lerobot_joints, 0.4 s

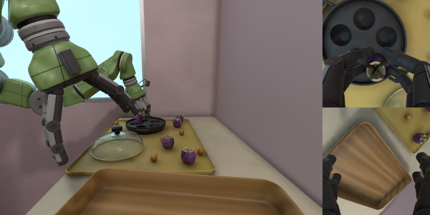R joints -9 -45 90 92 117 156 95, 425 -123 177, 35 13 -93, 80 47 37, 126, tips 18 -74 147, 18 74 147, -18 74 147, -18 -74 147. L joints 14 -9 63 70 129 131 -128, 553 329 88, 31 14 -94, 41 -91 0, 11, tips 18 16 144, 18 -11 143, -18 -27 147, -18 26 147. Torso joints 636. Base. Camera 476 -438 272, 21 96 -20, 98 -21 -2
{"right_j1.pos": -9.2, "right_j2.pos": -44.8, "right_j3.pos": 89.9, "right_j4.pos": 92.5, "right_j5.pos": 117.5, "right_j6.pos": 156.1, "right_j7.pos": 95.0, "right_grip.pos": 100, "right_thumb_x.pos": 18.4, "right_thumb_y.pos": -73.8, "right_thumb_z.pos": 146.7, "right_index_x.pos": 18.4, "right_index_y.pos": 73.7, "right_index_z.pos": 146.7, "right_middle_x.pos": -18.4, "right_middle_y.pos": 73.7, "right_middle_z.pos": 146.7, "right_ring_x.pos": -18.4, "right_ring_y.pos": -73.6, "right_ring_z.pos": 146.7, "left_j1.pos": 13.7, "left_j2.pos": -9.1, "left_j3.pos": 62.9, "left_j4.pos": 69.9, "left_j5.pos": 129.0, "left_j6.pos": 130.5, "left_j7.pos": -128.4, "left_grip.pos": 9, "left_thumb_x.pos": 18.4, "left_thumb_y.pos": 16.1, "left_thumb_z.pos": 143.8, "left_index_x.pos": 18.4, "left_index_y.pos": -10.9, "left_index_z.pos": 142.8, "left_middle_x.pos": -18.4, "left_middle_y.pos": -26.7, "left_middle_z.pos": 146.5, "left_ring_x.pos": -18.4, "left_ring_y.pos": 26.2, "left_ring_z.pos": 146.6, "t1.pos": 636.0, "forward.pos": 0.0, "left.pos": 0.0, "turn_left.pos": 0.0}

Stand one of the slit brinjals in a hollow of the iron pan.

{"right_j1.pos": -9.2, "right_j2.pos": -44.8, "right_j3.pos": 89.8, "right_j4.pos": 92.5, "right_j5.pos": 117.5, "right_j6.pos": 156.1, "right_j7.pos": 95.0, "right_grip.pos": 100, "right_thumb_x.pos": 18.4, "right_thumb_y.pos": -73.8, "right_thumb_z.pos": 146.7, "right_index_x.pos": 18.4, "right_index_y.pos": 73.6, "right_index_z.pos": 146.7, "right_middle_x.pos": -18.4, "right_middle_y.pos": 73.6, "right_middle_z.pos": 146.7, "right_ring_x.pos": -18.4, "right_ring_y.pos": -73.6, "right_ring_z.pos": 146.7, "left_j1.pos": 13.6, "left_j2.pos": -9.1, "left_j3.pos": 61.8, "left_j4.pos": 70.2, "left_j5.pos": 129.8, "left_j6.pos": 129.4, "left_j7.pos": -127.5, "left_grip.pos": 8, "left_thumb_x.pos": 18.4, "left_thumb_y.pos": 15.9, "left_thumb_z.pos": 143.8, "left_index_x.pos": 18.4, "left_index_y.pos": -10.6, "left_index_z.pos": 142.7, "left_middle_x.pos": -18.4, "left_middle_y.pos": -12.2, "left_middle_z.pos": 142.4, "left_ring_x.pos": -18.4, "left_ring_y.pos": 11.6, "left_ring_z.pos": 142.8, "t1.pos": 636.0, "forward.pos": 0.0, "left.pos": 0.0, "turn_left.pos": 0.0}
